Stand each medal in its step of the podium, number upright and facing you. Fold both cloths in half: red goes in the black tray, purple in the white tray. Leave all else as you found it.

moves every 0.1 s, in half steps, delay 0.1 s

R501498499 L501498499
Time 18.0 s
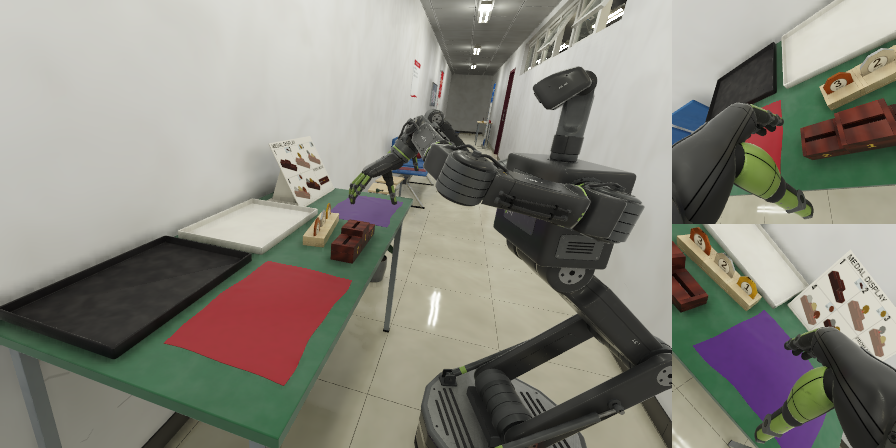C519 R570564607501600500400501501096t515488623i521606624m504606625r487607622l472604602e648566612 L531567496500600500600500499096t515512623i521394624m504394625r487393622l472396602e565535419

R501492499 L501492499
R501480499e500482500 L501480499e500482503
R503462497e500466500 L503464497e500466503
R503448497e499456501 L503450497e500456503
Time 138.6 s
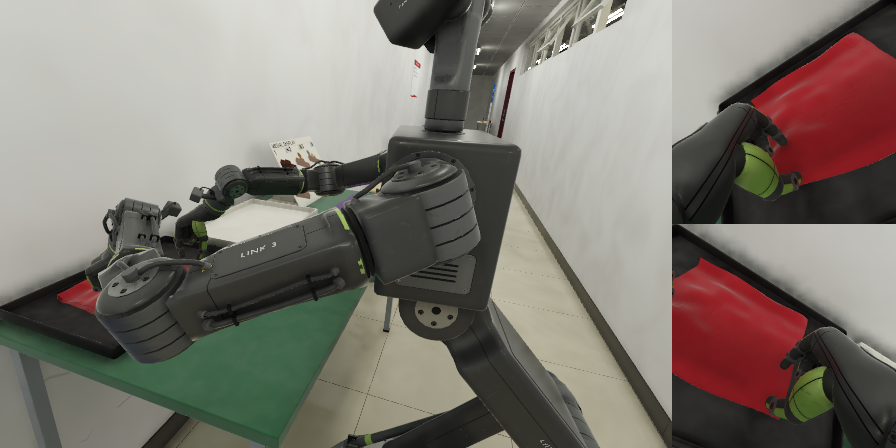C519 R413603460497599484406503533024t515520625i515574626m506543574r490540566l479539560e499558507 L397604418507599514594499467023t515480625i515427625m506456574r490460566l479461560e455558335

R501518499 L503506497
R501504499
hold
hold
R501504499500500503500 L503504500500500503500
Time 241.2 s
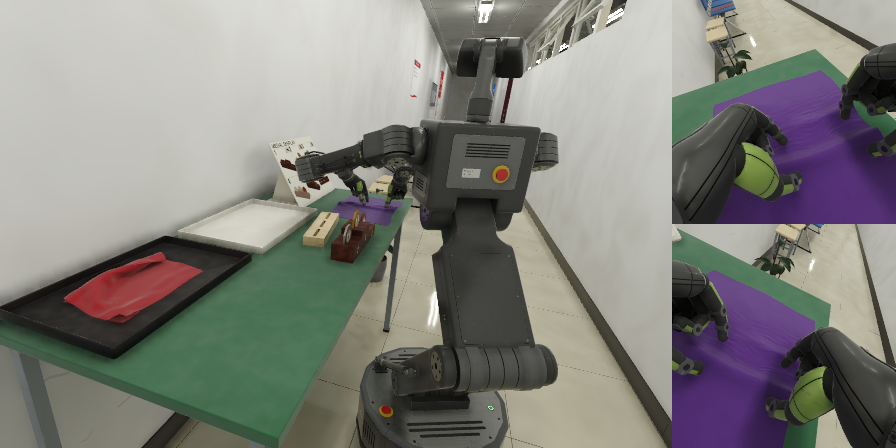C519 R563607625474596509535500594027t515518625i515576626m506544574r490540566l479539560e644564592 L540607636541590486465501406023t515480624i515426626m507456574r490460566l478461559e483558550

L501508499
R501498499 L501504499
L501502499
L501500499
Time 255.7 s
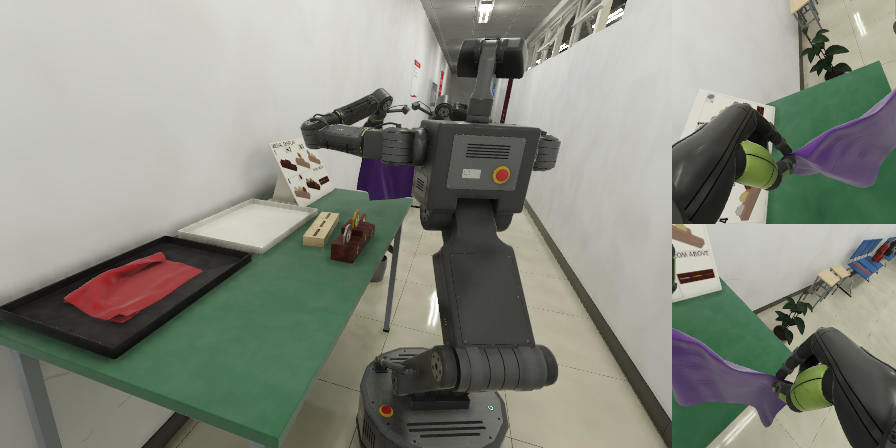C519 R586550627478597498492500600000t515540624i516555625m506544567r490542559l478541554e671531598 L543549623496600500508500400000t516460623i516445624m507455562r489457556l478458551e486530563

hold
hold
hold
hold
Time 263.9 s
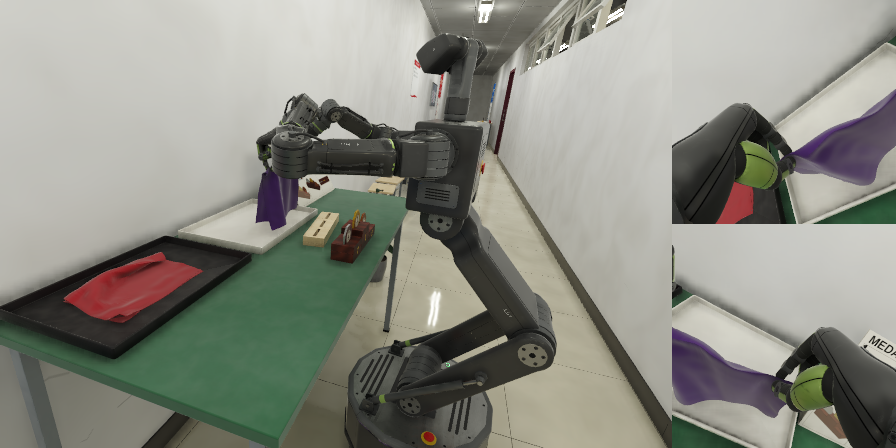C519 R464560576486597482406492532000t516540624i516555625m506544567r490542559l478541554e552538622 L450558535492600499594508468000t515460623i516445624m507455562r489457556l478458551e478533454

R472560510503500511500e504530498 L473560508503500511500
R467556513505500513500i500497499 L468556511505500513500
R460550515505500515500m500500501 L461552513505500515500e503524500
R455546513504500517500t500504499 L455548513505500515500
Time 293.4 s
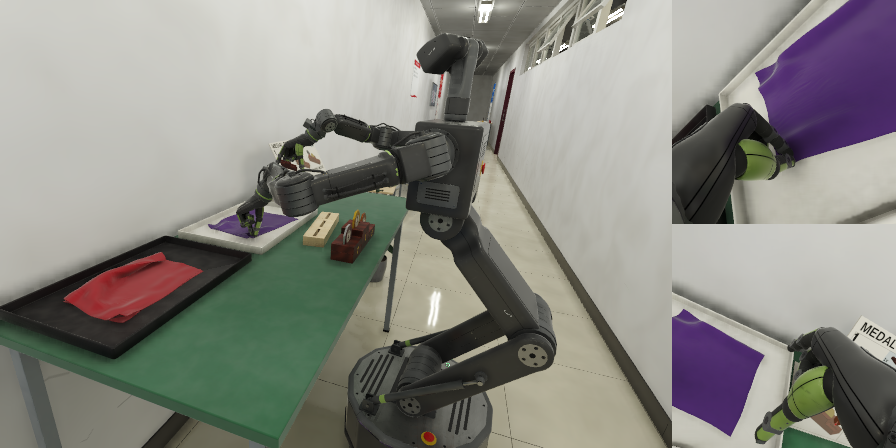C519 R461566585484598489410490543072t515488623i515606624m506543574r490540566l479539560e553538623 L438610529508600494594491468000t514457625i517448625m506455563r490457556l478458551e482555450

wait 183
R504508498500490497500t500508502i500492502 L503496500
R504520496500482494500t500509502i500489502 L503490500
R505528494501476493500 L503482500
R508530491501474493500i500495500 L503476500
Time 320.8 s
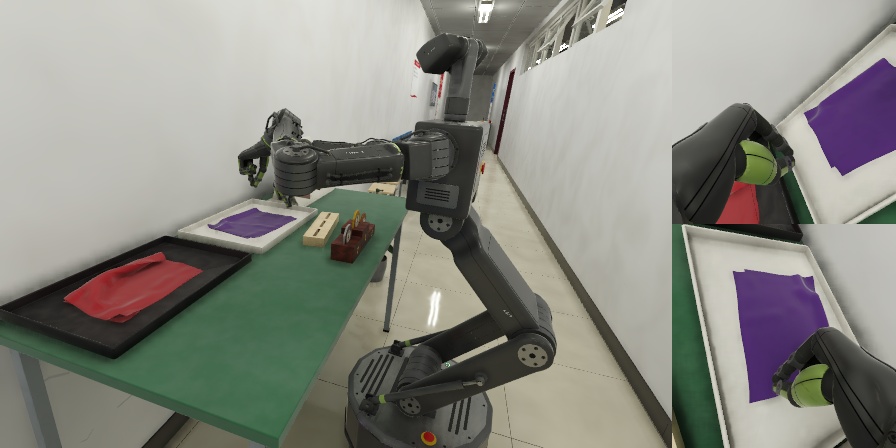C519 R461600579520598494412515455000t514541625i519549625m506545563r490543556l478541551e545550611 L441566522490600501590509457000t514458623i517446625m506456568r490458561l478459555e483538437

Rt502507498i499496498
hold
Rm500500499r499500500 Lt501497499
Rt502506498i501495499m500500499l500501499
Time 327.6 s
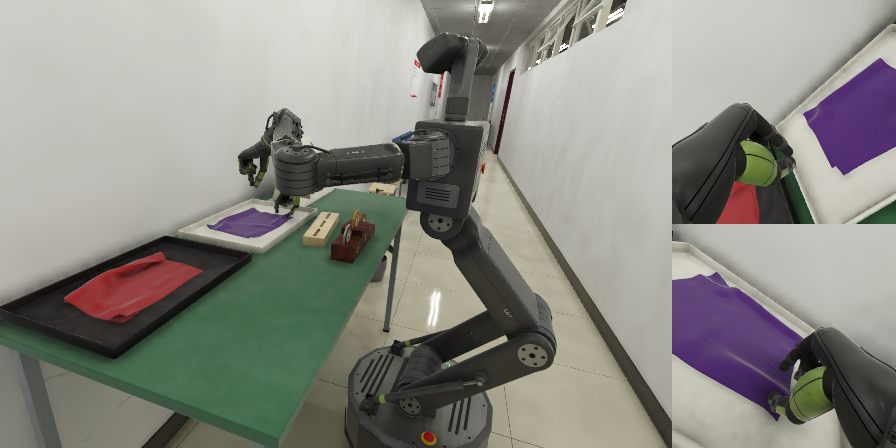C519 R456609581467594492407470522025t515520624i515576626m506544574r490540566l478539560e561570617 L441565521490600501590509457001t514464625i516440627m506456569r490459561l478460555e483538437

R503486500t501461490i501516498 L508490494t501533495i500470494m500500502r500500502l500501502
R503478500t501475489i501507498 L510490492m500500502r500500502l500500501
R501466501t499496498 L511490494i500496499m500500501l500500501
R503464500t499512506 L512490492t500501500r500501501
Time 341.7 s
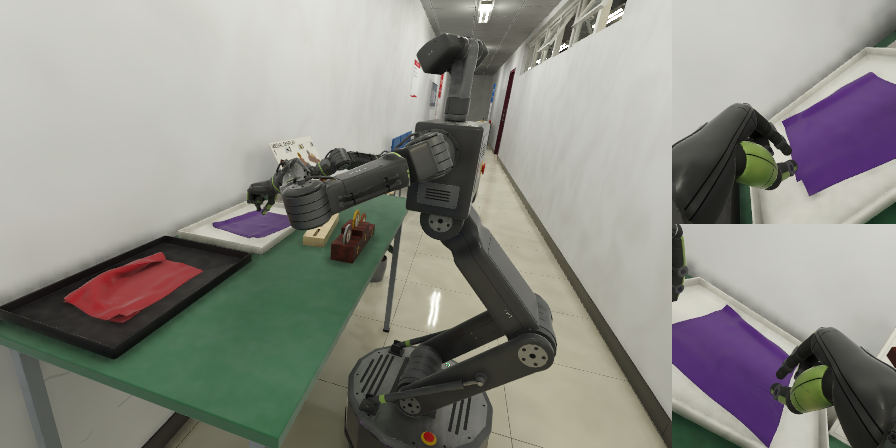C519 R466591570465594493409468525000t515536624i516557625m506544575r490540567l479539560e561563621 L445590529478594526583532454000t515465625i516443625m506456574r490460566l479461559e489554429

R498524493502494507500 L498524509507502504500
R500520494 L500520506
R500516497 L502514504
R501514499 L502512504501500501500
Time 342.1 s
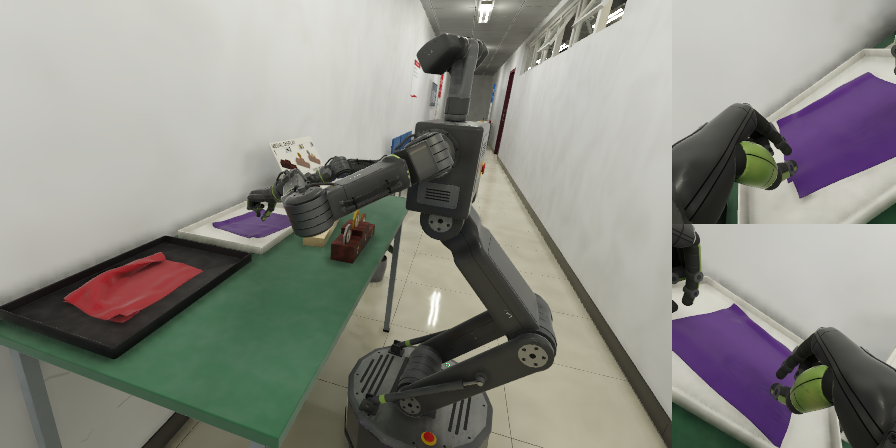C519 R465596569462592493409465521000t515536624i516557625m506544575r490540567l479539560e562567620 L444595531477592530582535455000t515465625i516443625m506456574r490460566l479461560e491558429

R501512499 L502512504
R501512499 L501514501
R501514499 L501514501
R501516501 L501514501
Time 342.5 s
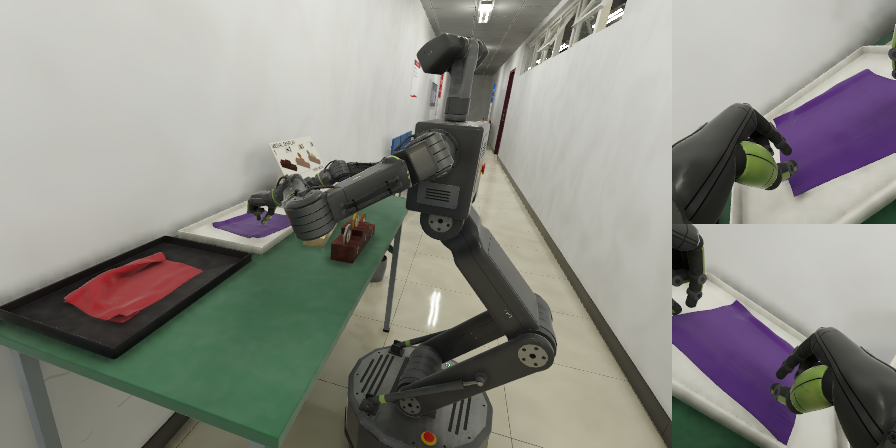C519 R465600568462592493409465521000t515536624i516557625m506544575r490540567l479539560e563569619 L444599531476592531582536455000t515465625i516443625m506456574r490460566l479461560e491560430

R501514501 L503512500
R503512500501500501500 L503512500e500500500
R503514500 L503514500
R503514500 L501514501
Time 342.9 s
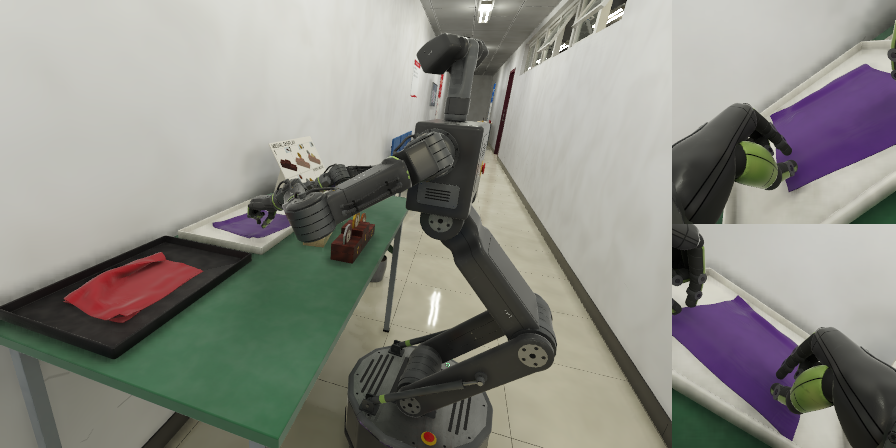C519 R465603568462592494409464521000t515536624i516557625m506544575r490540567l479539560e563571618 L444602531476592531582536455000t515465625i516443625m506456574r490460566l479461560e491561430

R503514500e500500500 L503514500
R501514501 L503514500
R500512503 L503514500
R503514500 L501512501
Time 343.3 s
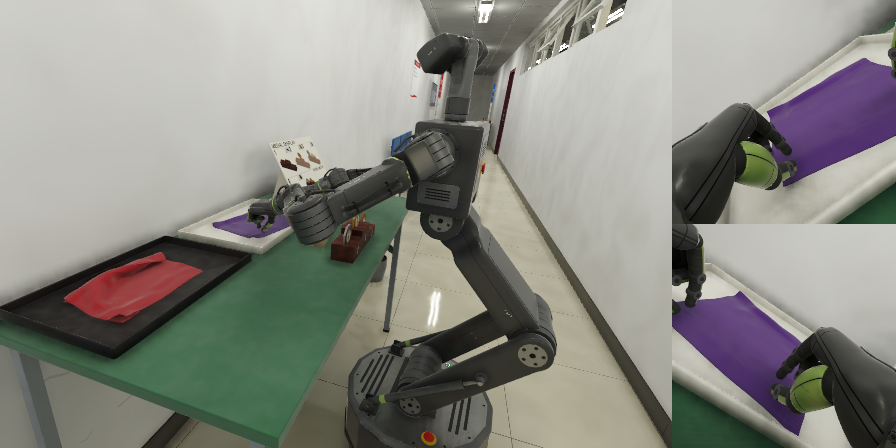C519 R465607569462592494409464521000t515536624i516557625m506544575r490540567l479539560e564571618 L444606531476592531582536455000t515465625i516443625m506456574r490460566l479461560e492563430

R503512500 L501510501
L503506500
hold
hold
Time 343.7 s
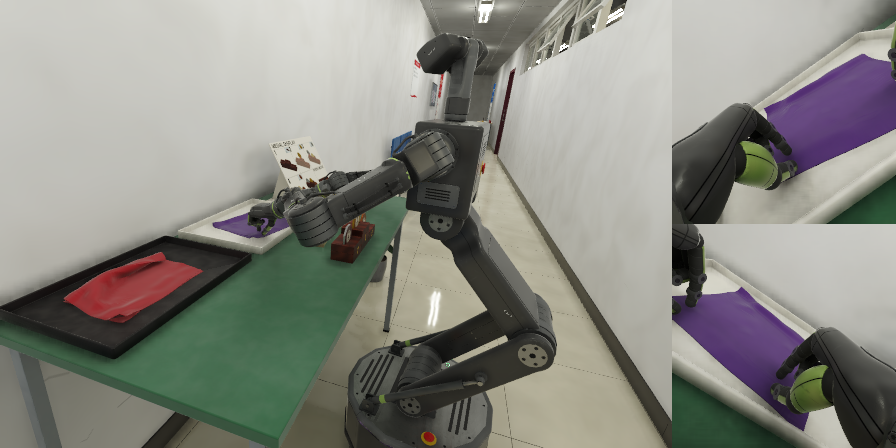C519 R465609569462592494409464521000t515536624i516557625m506544575r490540567l479539560e564573617 L444608531476592531582536455000t515465625i516443625m506456574r490460566l479461560e493564430

hold
R503500500 L501500501
R506504497 L497502503
R506506497 L497506503
R504508498 L499506501
R503506500 L501508501
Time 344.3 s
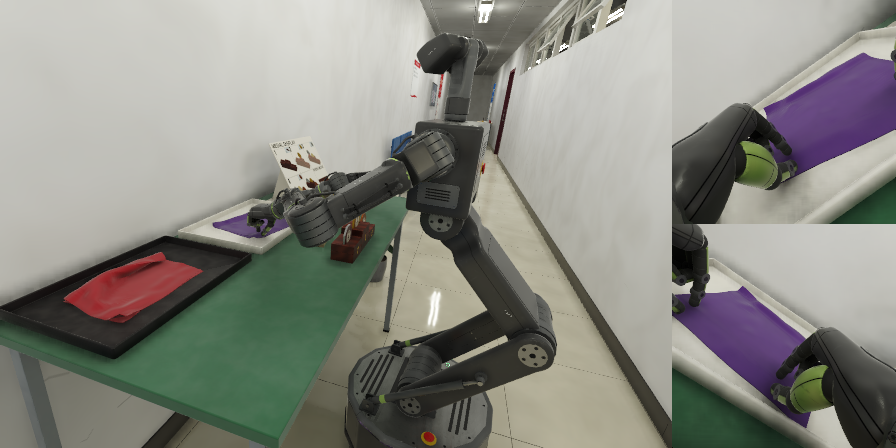C519 R465610568462592494409464521000t515536624i516557625m506544575r490540567l479539560e565574617 L443609532476592531582536455000t515464624i516443625m506456574r490460566l479461560e492565431

R503504500 L503506500
R501504501
Rt499497501 L500502500
Lt500503501
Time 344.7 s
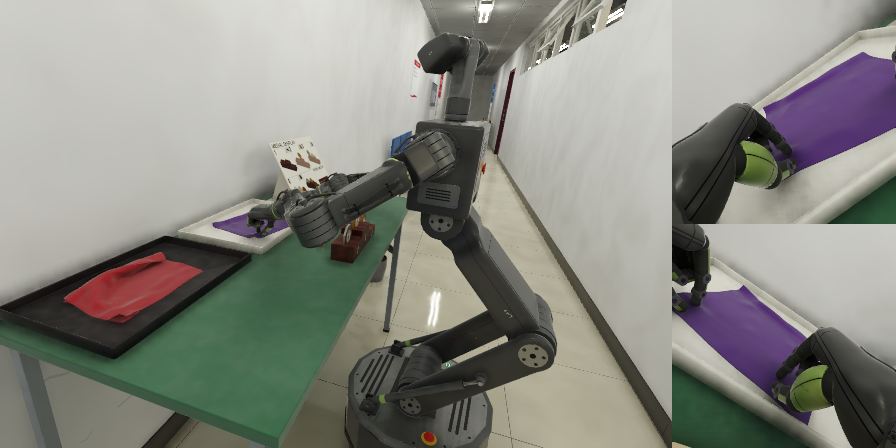C519 R466611568462592494409464521000t516538624i516557625m506544575r490540567l479539560e565574617 L443609532476592531581536455000t515462624i516443625m506456574r490460566l479461560e493565431

Rt499496501 Lt500504501
Rt499495501
Lt500504501
Rt499495501
R500502503t498494501 Lt500504501
R497502503t498494502 L499502501t500505501
R495502506 L496502504
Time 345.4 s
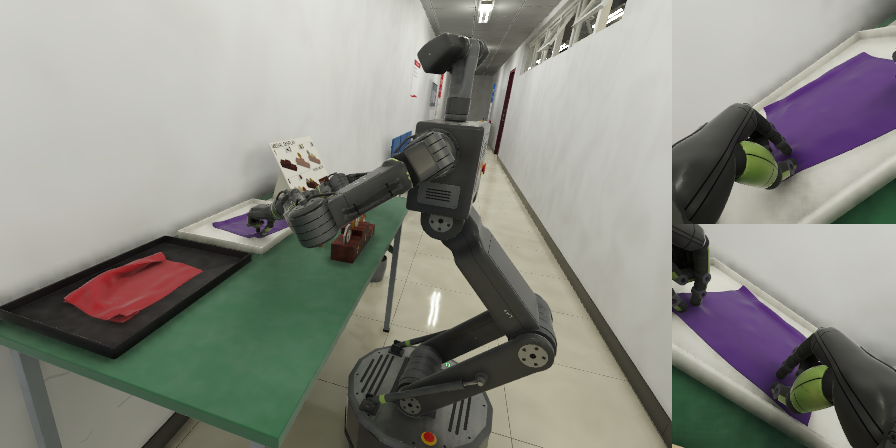C519 R465610568462592493409464521000t516537624i516557625m506544575r490540567l479539560e565574617 L443609532476592531582536455000t515463624i516443625m506456574r490460566l479461560e493565431

R493504507 L492504506t499505501
R489504509 L490504508
R488504510 L489504509
R488504510 L488504508
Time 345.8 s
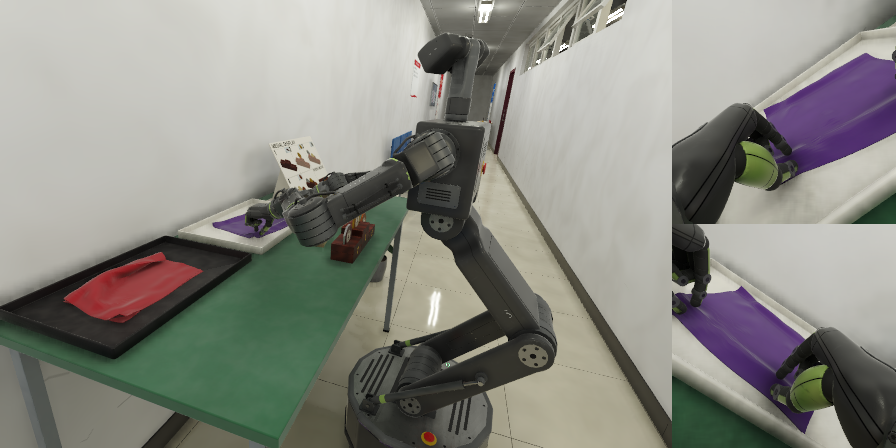C519 R463610569462592493409464521001t515535625i516557625m506544575r490540567l479539560e564573616 L441609533476592531582536455001t515465624i516443625m506456574r490460566l479461560e492565433

R490502508 L489504506t499502500
R490502508 L490504505
R493502507 L493502505
R495502506t498497500 L496502504t499501500
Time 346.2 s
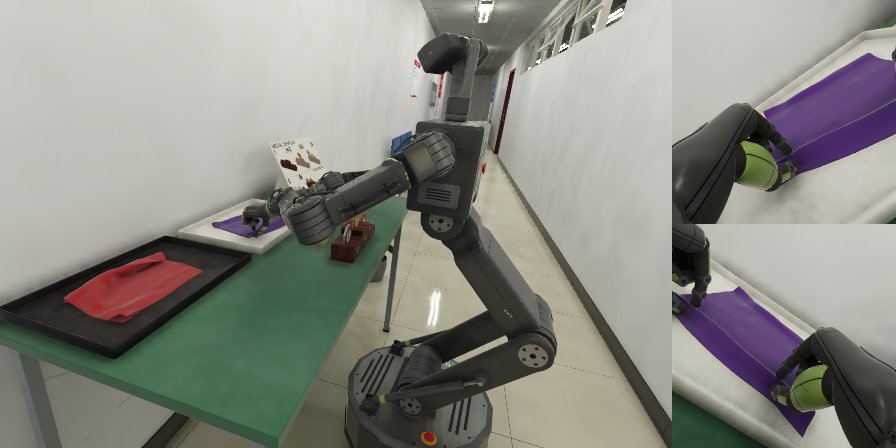C519 R461610571462592493409464521001t515535625i516557625m506544575r490540567l479539560e563573616 L439609535476592531582536455001t515465624i516443625m506456574r490460566l479461560e491565435

Rt498498500 Lt500495499i500504499m500500499r500500499l500500499
R499502504 L500502500t501491498i501509497m500500497r500500497l500500497
Lt501491498
Lt501494498m500500497r500500497l501500497
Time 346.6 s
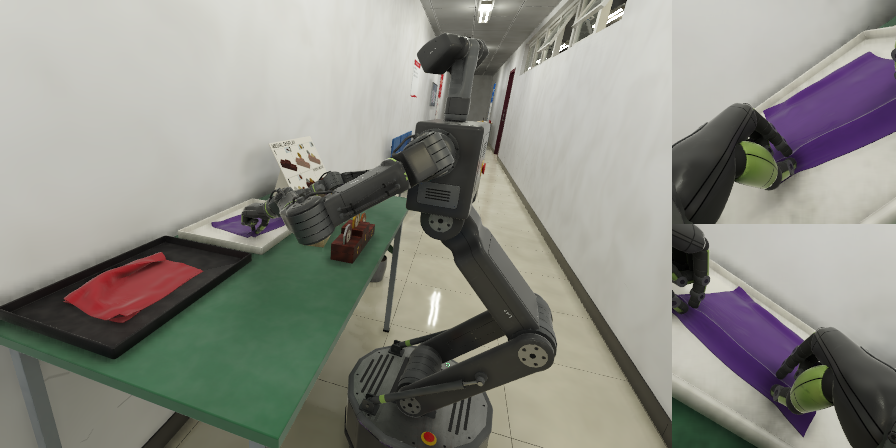C519 R460610571462592493409464521001t515535625i516557625m506544575r490540567l479539560e562572616 L438609535476592531582536455000t515462624i516446624m506456572r490460564l479461558e491565435

Rt499499500 Lt500496499i501504499m500500497r500500497
Lt500498499i500503499m500500497l500500498
R500500503500500497500t499492499i499506500 Lt500499500i500501500m500500497r500499498l500499498
R497500503498500493500 Lt500499500i500500501l500499499
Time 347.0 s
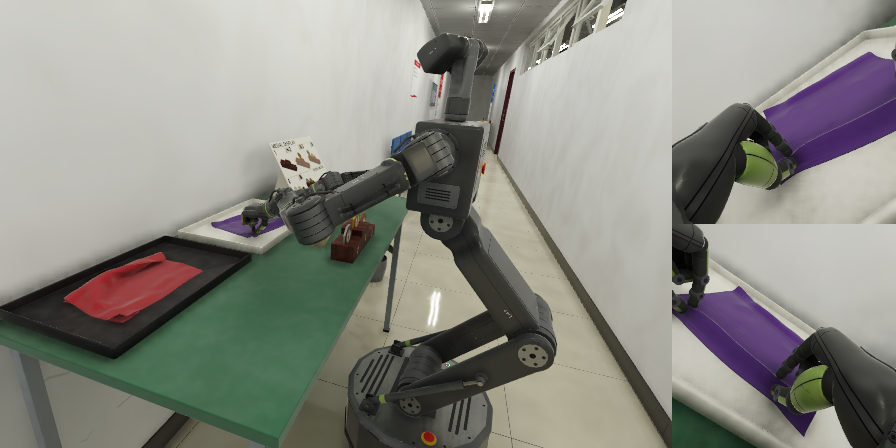C519 R460610571462592493409464521001t515535624i516558625m506544575r490540567l479539560e562572616 L438609535476592531582536455000t515462624i516446624m506456569r490460561l479461555e491565435

R494500503497500489500t499491500 Lt500501500m500500501r500499500l500500501
R493500502496500486500 Lt499500500r500500502l500500502
R494500503498500485500t500494501 Lm500500503
R497502503496500486500t500495501 Lm500500503r500500502l500500502
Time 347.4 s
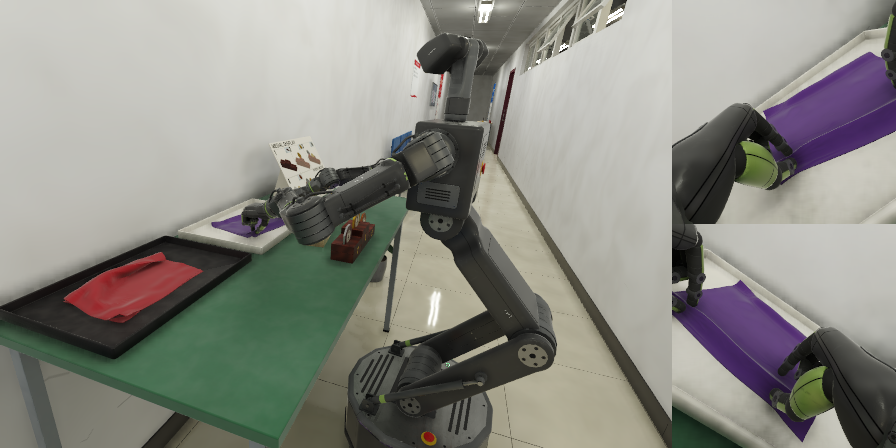C519 R459610571471595491406473522009t514529623i516563625m506544575r490540567l479539560e559570616 L438609535476592531582536455000t515462624i516444626m506456569r490459561l479460556e491565435

R499502501498500490500 Lr500500502
R501500499500500494500 Lm500500502
R503500500t499497501 Lr500500502l501501501
Rt499498502 Li500501499
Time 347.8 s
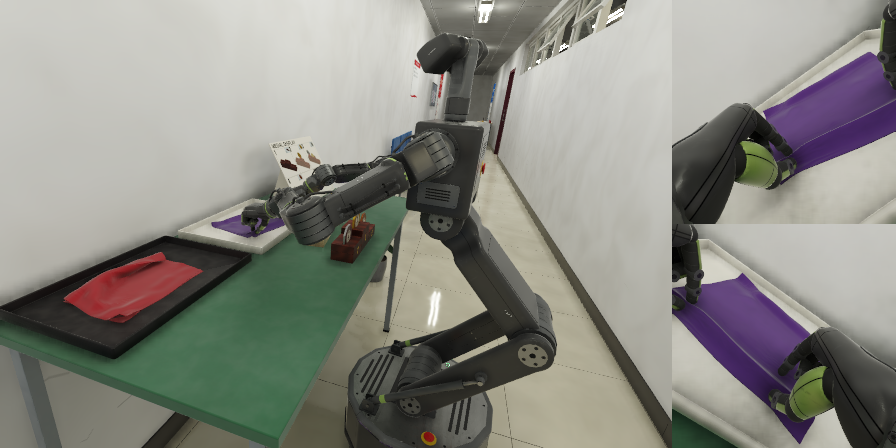C519 R458610572477597490405480522010t515528624i516563625m506544575r490540567l479539560e557567615 L438609535476592531582536455000t515462624i516444626m506456572r490459564l478460557e491565435

hold
Lm500500501l500500501
Rt499498501
L500498503t500501500i500500501
Rt499498500 L497498503499500499500t500504501i500497501
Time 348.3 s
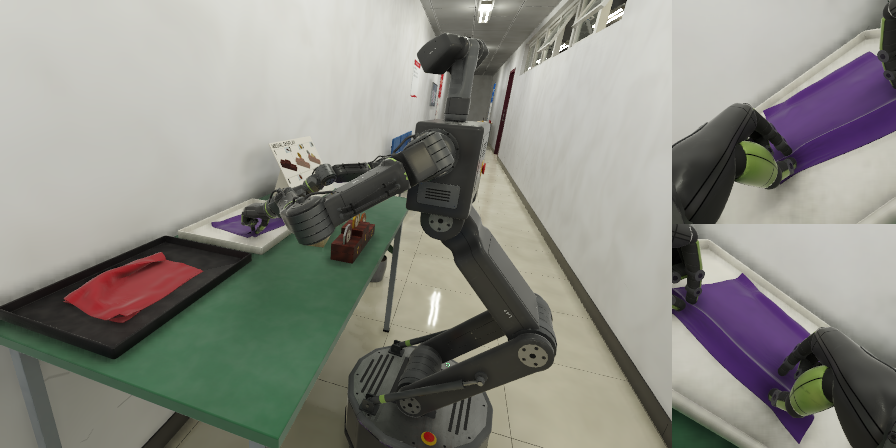C519 R459610572477597490405480522009t515529625i516563625m506544575r490540567l479539560e557567615 L438609535476592531582536455000t515462624i516444625m506456573r490459565l479461559e491565435

R501504501 L496498504496500496500t500507501i499494500m500500501r500501501l500500501
Rt499499500 L493498505494500492500t500508500i499493499
R501504501499500499500 L493498505494500489500t499508500
R500504500498500496500t499499500 L494500503492500485500t499507501
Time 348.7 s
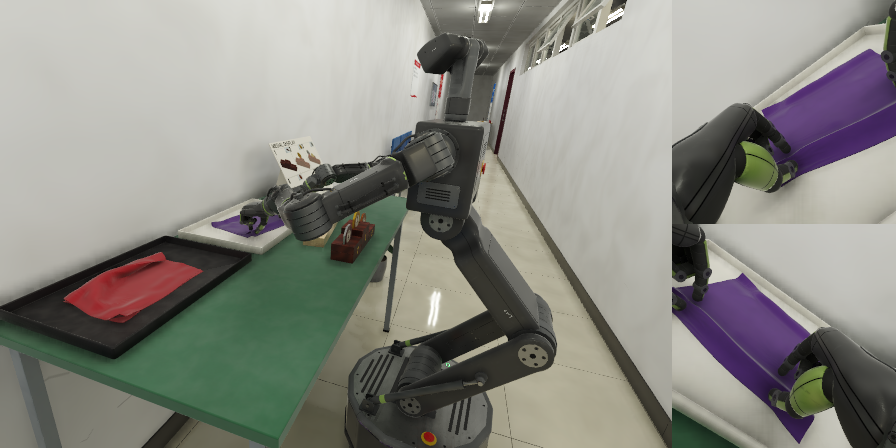C519 R459610572477597490405480522009t515529625i516563625m506544575r490540567l479539560e557567615 L437609536480594528583531454004t516467624i515438625m506456574r490460566l479461560e489564437

R500504500500500494500 L497500503491500483500t499506501
R500504500498500493500 L497502503489500482500t499506501
R499502501497500489500 L497502503489500482500
R499504501497500489500t500499500 L499502501491500483500t499505501
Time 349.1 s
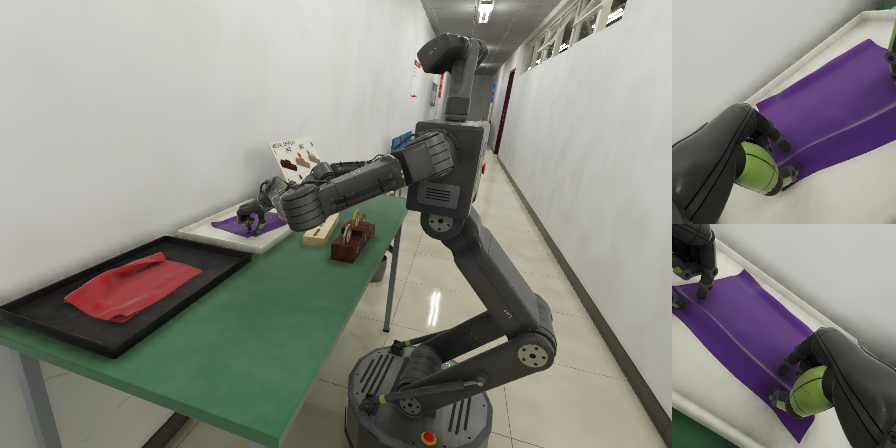C519 R459611571483598488404486522009t515530625i516563625m506544575r490540567l479539560e555566615 L436609536492597521586517452008t515470624i515437625m506456574r490460566l479461560e486560441

R500502500500500492500 L501502501494500489500
R501502501
R503502500500500500500 Lt499504501
R503502500
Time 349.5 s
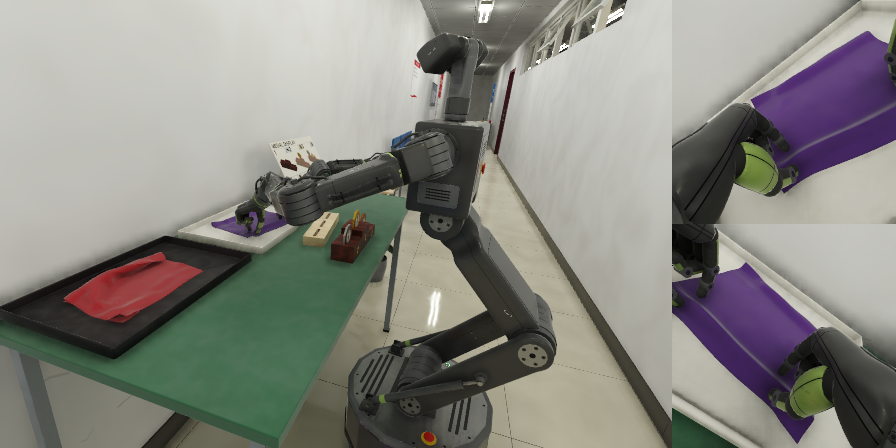C519 R458611572488599487403491522009t515530624i516563625m506544575r490540567l479539560e553564614 L436609536499598517587509452009t515471624i515437625m506456574r490460566l479461560e485558444

Rt499500500
L501502499t500504501
hold
Lt500503501
hold
R501504501 L503504500
hold
hold
L500506500
Lt499503501
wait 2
Rt500504500i500496500 L503506500t500495500i501504500
R503504500 L504506498t500494500
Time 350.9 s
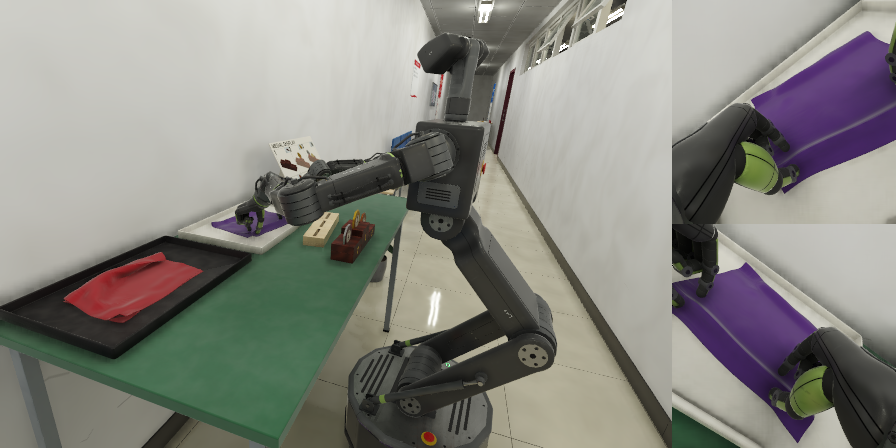C519 R458611572488598487403491522008t515530624i516563625m506544575r490540567l479539560e553564614 L436609536499598518587509451009t515471625i515437625m506456574r490460566l479461560e485558444

R504504498t500504500i500496500 L504504498t500494499i500504500
R506504500t500504500i501495500 L504504498t500494499i500504500
R506504500 L504504498t500495500i500504500
Rt499503500i500495500 L503502497i501504500
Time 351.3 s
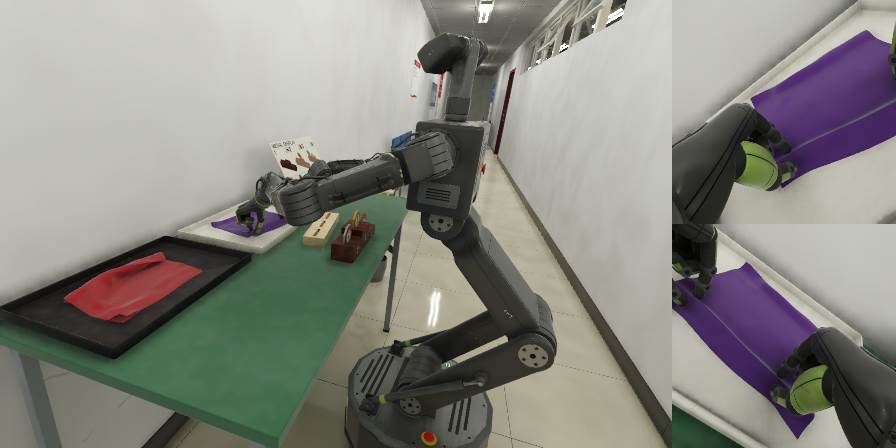C519 R459611572488598487403491522001t516535624i516558626m506544575r490540567l479539560e554565614 L437610536499598517587509451000t515464624i516441625m506456574r490460566l479461560e485558443

R504504498t499503500i500494500 L503502497t500497500i501505500
Rt499504500i501494499 Lt499495500i500506500
Rt500505500i501498499 L503504500i500507499
Rt499506500 Lt499493500i500502499
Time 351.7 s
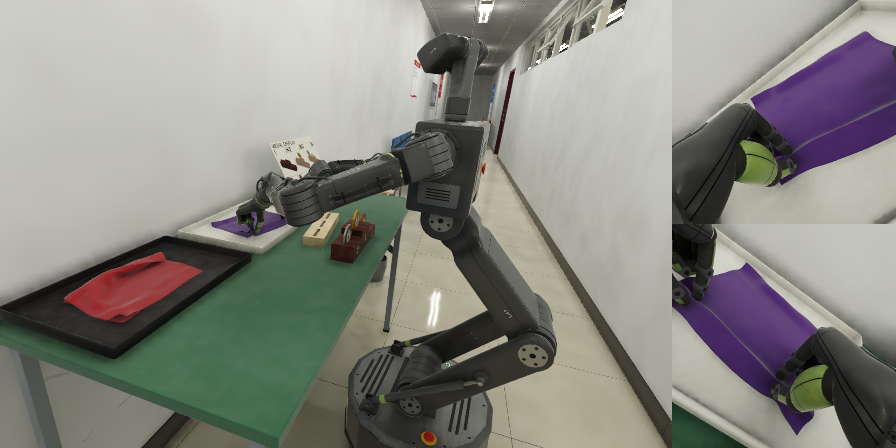C519 R459611571488598487403491522000t515536625i516555627m506544575r490540567l479539560e554565614 L437609536499598518587510451000t516462625i516444627m506456574r490460566l479461560e485558443

Rt500503499i501493498r500500499 Lt500493498i501508498
Rt500507497i502487497m500500498r500500498l500500499 Lt500489496i502513496m500500498r500499498l500500498
R501506501t500511496i502483495m500500497r500500497l500500497 Lt501486494i503519494m500500497r500500497l501500497
Rt500513495i502484494m500500497r500500497 Li503517494m500500497
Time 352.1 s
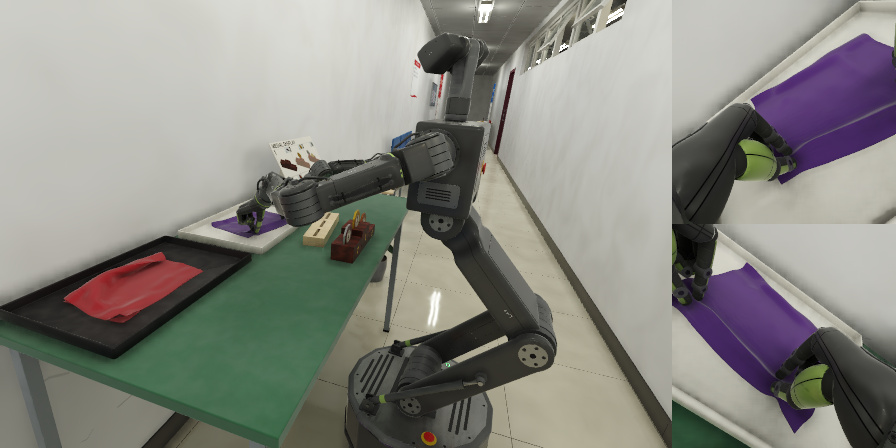C519 R459611571488598487403491522000t516538625i516555627m506544574r490540566l479539559e554565614 L437609536499598518587510451000t515461626i516445627m506456574r490460565l478461559e485558443

Ri502485495m500500497r500500497l501500497 Lm500500497r500500497l501499497
Rm500500497r500500497 Lm500500497r500500497
Rm500500497r500500497l500500498 Lt501483495m500500497l500500498
Rm500500497r500500497l500500498 Lt501482495i502514495m500500497r500500497l500500498
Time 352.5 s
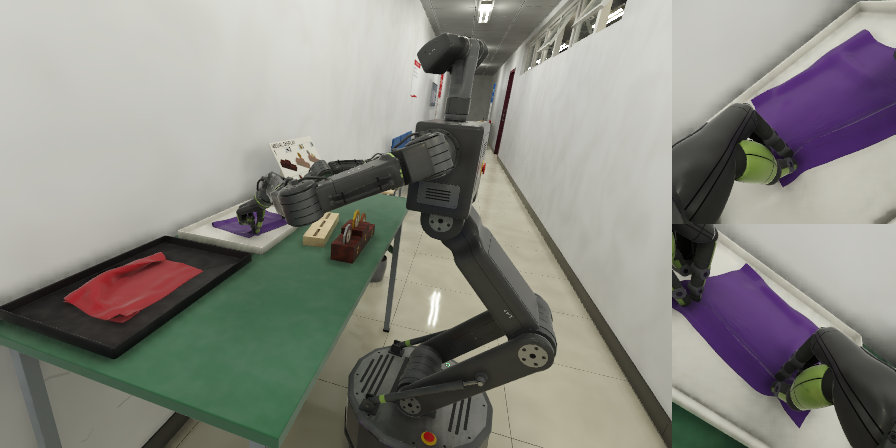C519 R459611571487598487403490522000t516538624i516553626m506544570r490540562l479539556e554565614 L437609536499598518587510451000t515462625i517448626m506456569r491460561l479460555e485558443

R504504501m500500497r500500497l500500498 Lm500500497l500500498
Rm500500497l500501498 L501504496m500500497r499499497l500499498
R501502501m500500497r500501498l500501498 L500502497m500500497l500499498
R501498501m500500497 L499498499
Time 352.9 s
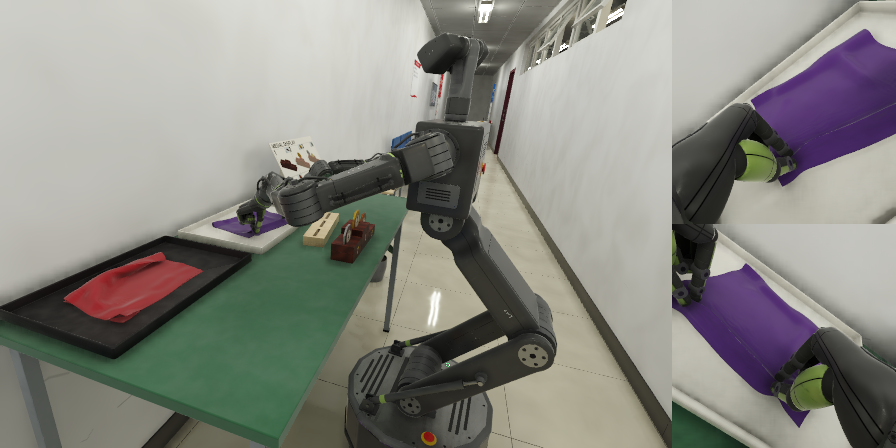C519 R459611571488598487403491522000t516538624i516553626m506544566r491540558l479540553e554565614 L437609536499598518587510451000t515461626i516447626m506456566r490460558l479460553e485558443

R501494501m500501498l500501499 L499494499m500499498r500499499l500499499
R499488504r499501499 L496488502l500499499
R495480506l500501499 L492480503r500498499
R489474509r499501499 L488472508
